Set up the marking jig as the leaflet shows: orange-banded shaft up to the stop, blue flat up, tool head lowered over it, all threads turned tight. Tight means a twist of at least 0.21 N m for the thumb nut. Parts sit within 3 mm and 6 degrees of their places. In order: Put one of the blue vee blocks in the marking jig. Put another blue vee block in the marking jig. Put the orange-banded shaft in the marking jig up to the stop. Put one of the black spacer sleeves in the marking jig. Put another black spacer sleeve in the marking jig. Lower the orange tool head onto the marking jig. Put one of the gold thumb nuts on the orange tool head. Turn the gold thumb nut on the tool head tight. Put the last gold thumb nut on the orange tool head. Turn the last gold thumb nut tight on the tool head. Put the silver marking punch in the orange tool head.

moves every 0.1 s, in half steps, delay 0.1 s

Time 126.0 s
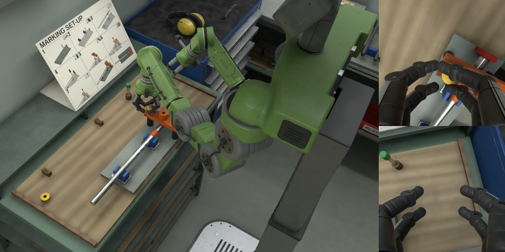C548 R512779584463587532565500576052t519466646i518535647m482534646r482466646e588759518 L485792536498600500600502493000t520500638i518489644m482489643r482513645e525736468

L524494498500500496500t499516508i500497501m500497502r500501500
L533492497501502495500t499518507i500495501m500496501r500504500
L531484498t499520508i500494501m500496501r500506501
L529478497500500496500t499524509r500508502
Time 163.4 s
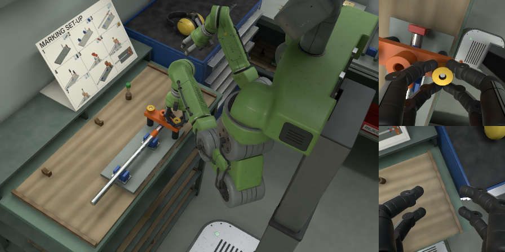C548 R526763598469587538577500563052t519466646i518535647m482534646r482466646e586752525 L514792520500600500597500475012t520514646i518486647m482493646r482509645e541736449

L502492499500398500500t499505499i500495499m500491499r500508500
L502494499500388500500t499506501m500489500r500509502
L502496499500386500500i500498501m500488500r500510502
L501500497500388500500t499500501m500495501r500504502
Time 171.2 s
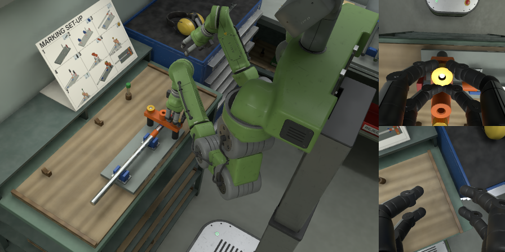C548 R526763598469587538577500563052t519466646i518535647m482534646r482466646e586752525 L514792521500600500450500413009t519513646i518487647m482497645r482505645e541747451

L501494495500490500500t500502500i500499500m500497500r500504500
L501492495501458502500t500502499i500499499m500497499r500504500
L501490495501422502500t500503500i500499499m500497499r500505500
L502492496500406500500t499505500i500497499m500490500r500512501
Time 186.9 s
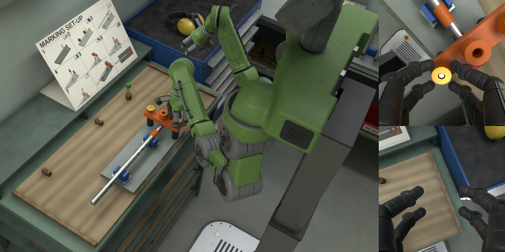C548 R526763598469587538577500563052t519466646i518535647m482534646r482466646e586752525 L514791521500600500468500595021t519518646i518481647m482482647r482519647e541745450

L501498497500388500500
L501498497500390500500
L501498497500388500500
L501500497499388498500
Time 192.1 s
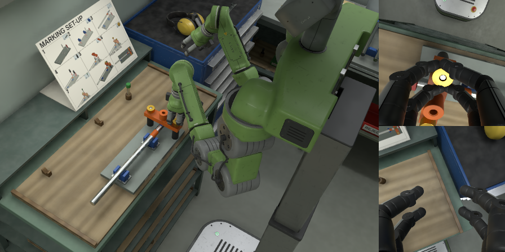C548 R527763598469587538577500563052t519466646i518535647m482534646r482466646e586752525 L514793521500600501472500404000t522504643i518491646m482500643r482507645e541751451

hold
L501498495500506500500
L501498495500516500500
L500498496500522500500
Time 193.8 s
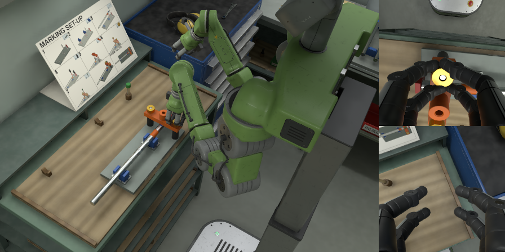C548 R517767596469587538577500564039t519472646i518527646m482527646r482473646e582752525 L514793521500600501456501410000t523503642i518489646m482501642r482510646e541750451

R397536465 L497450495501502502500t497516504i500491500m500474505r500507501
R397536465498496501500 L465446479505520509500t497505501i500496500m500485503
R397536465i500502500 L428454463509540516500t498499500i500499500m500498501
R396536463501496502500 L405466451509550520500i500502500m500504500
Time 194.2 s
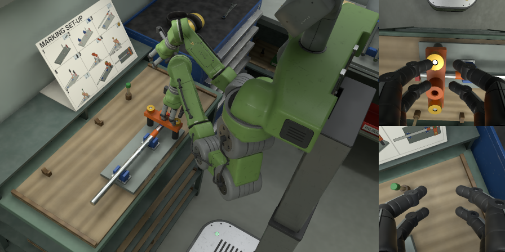C548 R491776588470588535575499566041t519471647i518529647m482529646r482471646e571751526 L508784519496600504447501415028t519523647i518478646m482475647r482519646e540747450

R393536463501496502500 L392474445510556524500m500506499
R399536466498496501500 L386476443507558528500
R409538470498496501500 L387476445505556529500t500499500
R434540478 L393478447504552530500
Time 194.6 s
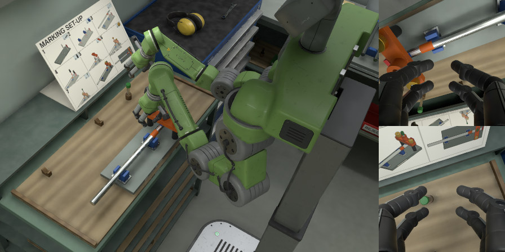C548 R468785581470589534574499568042t519471647i518529646m482529646r482471647e557747527 L484778508482597516417494445024t518520647i518480646m482480647r482519646e538747442

R464538486 L399482450502548531500
R487524494 L424500461499536526500
L453516474499522519500
L477514488499510510500
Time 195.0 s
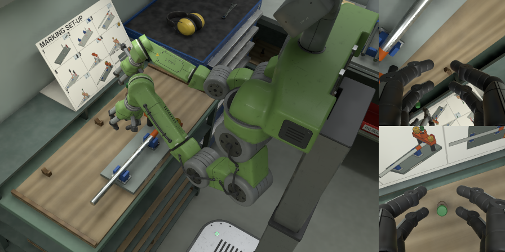C548 R460792579469589534573499568042t519471647i518529646m482529646r482471647e550744527 L463776499470592525406477474023t518519647i518480646m482480646r482519646e535749436

L495504496
L502500499501500502500
hold
L502500499500500500500
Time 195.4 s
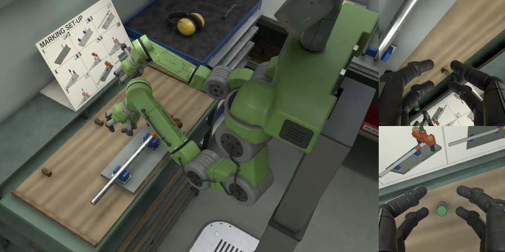C548 R460792579469589534573500568042t519471647i518529646m482529646r482471647e550744527 L461778498469591526406474476023t518519647i518480646m482480646r482519646e535750435

hold
R503500498t500504500i500497500m500498500r500503500
R503508498501498502500t500506500i500495500m500495500r500505500
R504518500
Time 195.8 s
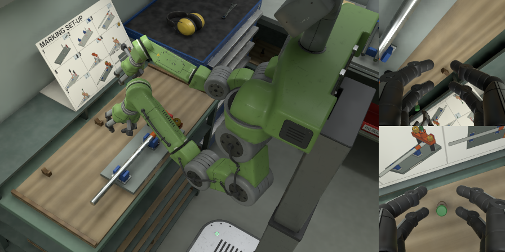C548 R460792579468589534573500568040t519473647i518528646m482529646r482472647e551745527 L461778498469591525406475476023t518519647i518480646m482480646r482519646e535750435

R504524500t500504500i500495500m500495500r500505500
R502522499501500502500i500499500m500499500r500501500
R502518499t500506498i500493498m500493498r500507498
R502516499t499500500i500498500m500498500r500502500 L502498499
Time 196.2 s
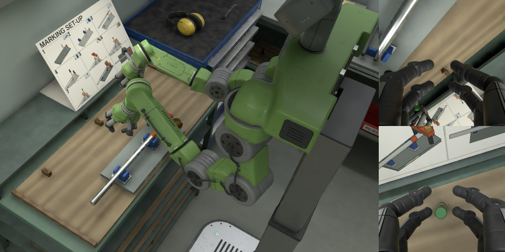C548 R460797579468588534573500569030t519478647i518524646m482524646r482476646e552746527 L461778498469591525406475476023t518519647i518480646m482480646r482519646e535750435

Rt500499500
hold
R503498498t500499500
hold
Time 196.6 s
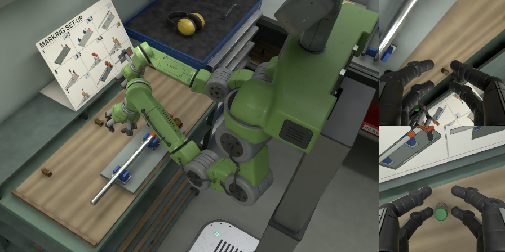C548 R460799579467588534573500569027t519478647i518522646m482522646r482478646e552747527 L461778498469591525406475476023t518519647i518480646m482480646r482519646e535750435

Rm500491500r500509500
hold
hold
Rm500495500r500505500
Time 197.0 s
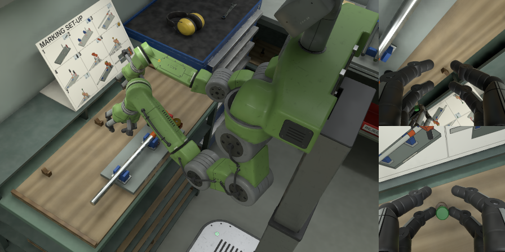C548 R460799579467588534573500569028t518478647i518522646m482517647r482484647e552747527 L461778498469591525406475476023t518519647i518480646m482480646r482519646e535750435

Rm500492499r500508499
Rm500489498r500510498
Rm500486497r500513496
Rm500485495r500515494
Rm500484493r500517493
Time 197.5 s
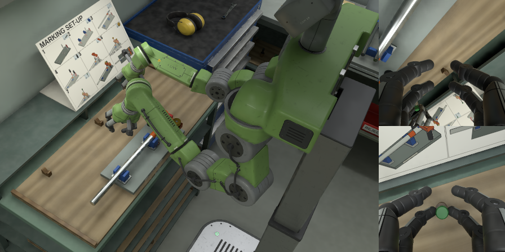C548 R460799579467588534573500569028t518478646i518522646m482515648r482484648e552747527 L461778498469591526406475476023t518519647i518480646m482480646r482519646e535750435

Rm500485494
hold
hold
R502478499
R502452499
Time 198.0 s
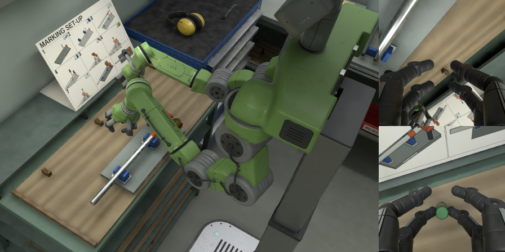C548 R460799579467588534573500569028t518478646i518522646m482515648r482484648e552747527 L461778498469591525406475476023t518519647i518480646m482480646r482519646e535750435

R500422500
R506406494
R524402474500496500500
R544412452500492500500
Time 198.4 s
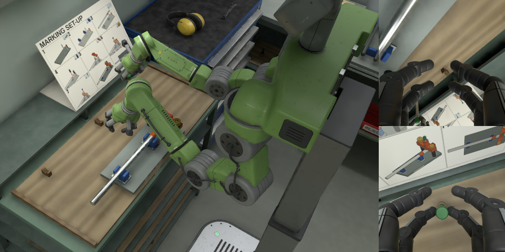C548 R461784578467588534573500569028t518478646i518522646m482515648r482484648e551744527 L461778498469592525406475476023t518519647i518480646m482480646r482519646e535750435

R558430432499490498500
R568450419499490498500
R573464411499488498500
R573470411501486497500
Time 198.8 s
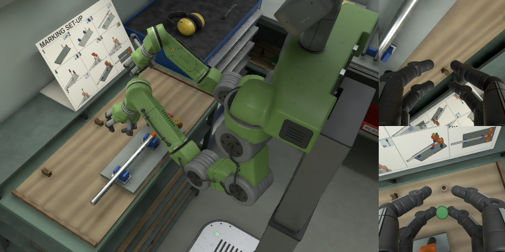C548 R470770567465588532568501573028t518478646i518522646m482515648r482484648e561747520 L461778498469592525406475476023t518519647i518480646m482480646r482519646e535750435

R573474411501488497500
R573478411499488498500
R574482413498488497500
R569490420498488497500
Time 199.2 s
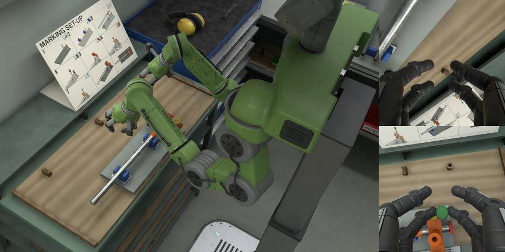C548 R488763545461587529560500580028t518478646i518522646m482515648r482484648e575751511 L461778498469592526406475476023t518519647i518480646m482480646r482519646e535750435

R552510438499492498500
R532526460499494498500
R515522482
hold
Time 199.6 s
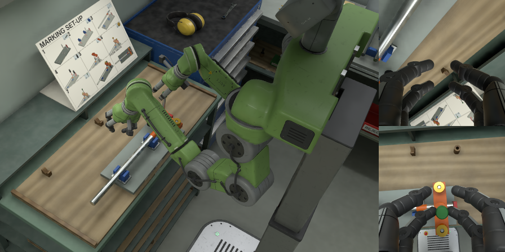C548 R499765531460588526554500584028t518478646i518522646m482515648r482484648e587753507 L462778498469591526406475476023t518519647i518480646m482480646r482519646e535750435

hold
hold
R502506496
R501516495
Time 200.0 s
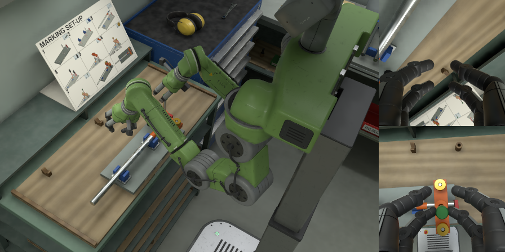C548 R499766531460588526554500584028t518478646i518522646m482515648r482484648e588754507 L461778498469592525406475476023t518519647i518480646m482480646r482519646e535750435

R500524496
R501532497
R502544499
R503552501
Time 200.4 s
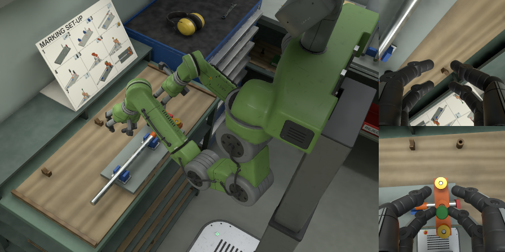C548 R499771530460588526554500584028t518478646i518522646m482515648r482484648e589756506 L461778498469591526406475476023t518519647i518480646m482480646r482519646e535750435

R503542501
R502528499
hold
R503502498
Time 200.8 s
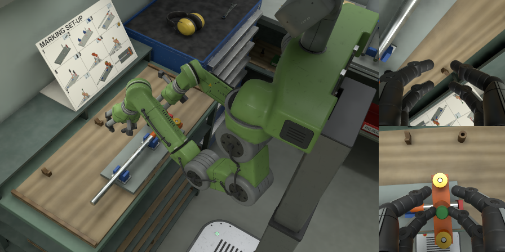C548 R499780531460588526554500584028t518478646i518522646m482515648r482484648e593759506 L461778498469591525406475476023t518519647i518480646m482480646r482519646e535750435

hold
hold
Rm500498499r500502499 L523504496485524495500t500503500i500497500m500498500r500503500
R502498499m500499500r500501500e498502501 L547512493471548489500t500508500i500492500m500492500r500508500e498470508
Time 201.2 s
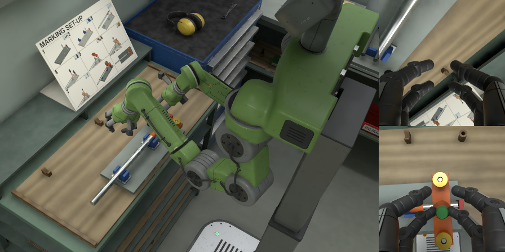C548 R499781530460588526554500584028t518478646i518522646m482515648r482484648e593759506 L461778498469591525406475476023t518519647i518480646m482480646r482519646e535750435

Ri500501500m500501500r500499500 L558520492466558485500t500511500i500489500m500489500r500511500
R502494499502500499500t500498500i500502500 L562526492466562481500
R502474499t500497500i500503500m500501499r500499499 L559540491469562479500
R500454507500498500500t500496500i500503500m500502499r500498499 L553548492475554480500
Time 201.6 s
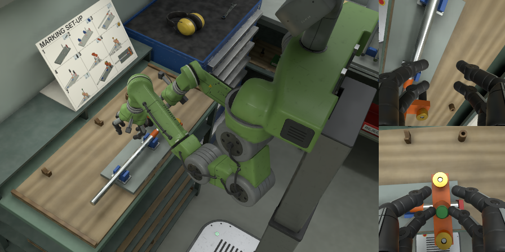C548 R499781530460588526554499584029t518478646i518522646m482517648r482483648e593759506 L473782496487598512404484522042t518529647i518471646m482471647r482528647e535744437

R479466544501484502500t500495500i500505500m500506499r500494499 L536550495483536487500r500501500
R461490580502472503500t500497500i500503500m500510499r500491499 L519544496492518491500
R463510579500472504500t500501500i500501500m500508499 L506526499497508495500
R474520559502480503500t500502500i500499500r500496499 L503508501
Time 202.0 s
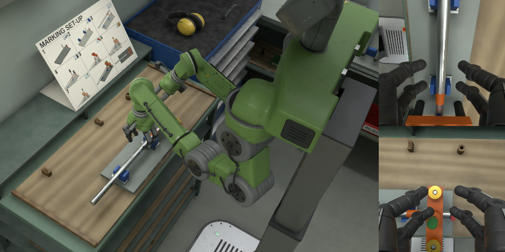C548 R494775539457587522544499590038t518472647i518527646m482521647r482478647e587757509 L482793494500600500413500550045t518531647i518469646m482469646r482531647e534743439

R488514530502490503500m500501500r500499500
hold
Ri500499500 L502496496
hold
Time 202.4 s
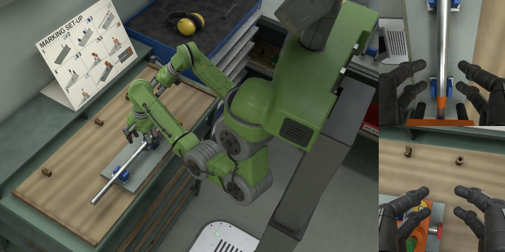C548 R490778548454587518536500593036t518474647i518526646m482526647r482474647e584758512 L482794495500600500414500551045t518531647i518469646m482469646r482531647e534743439

hold
hold
R498502501 L501500502
L501500502
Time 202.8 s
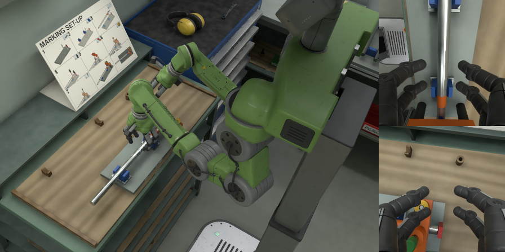C548 R491778547453587518536500593035t518474647i518526646m482526647r482474647e584758512 L482794494500600500414500551045t518531647i518469646m482469646r482531647e534743439

hold
hold
L503516498t500496500i500502500m500503500r500497500
L503534498501500502500t500491500i500508500m500508500r500492500
